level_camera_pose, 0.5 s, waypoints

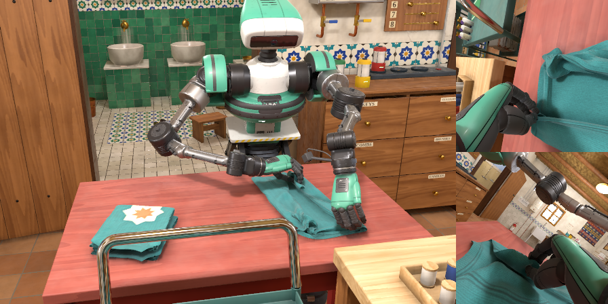R 206 612 1319, 59 79 18, 76 -62 22, 0, tips 16 45 122, 22 60 125, 4 57 125, -13 53 122, -28 55 109. L 317 615 1049, 40 91 13, 39 -30 87, 0, tips 15 -48 122, 22 -56 125, 3 -55 124, -12 -51 121, -27 -53 109. Base. Camera 644, -1 36 93, 100 1 0
R551653580559579518576438522000t500500500i500500500m500500500r500500500l500500500 L579654512540591513539470587000t500500500i500500500m500500500r500500500l500500500 B500500500

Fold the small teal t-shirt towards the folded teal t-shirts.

R552653580559579518576438522000t503522489i498484494m500492497 L576654511540591513539470587000t504479489i498515494m501507497l500499500
